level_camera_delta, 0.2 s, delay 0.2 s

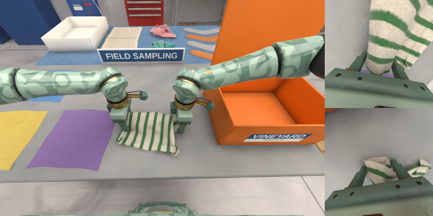R 73 453 283, -1 100 0, -1 0 -100, 72. L -146 453 290, 1 100 1, 0 1 -100, 68. Base. Head 0 52. Camera 470, 0 78 62, 100 0 0

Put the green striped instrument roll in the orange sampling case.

R500500500501500500489 L500501500500500500491 B500500500
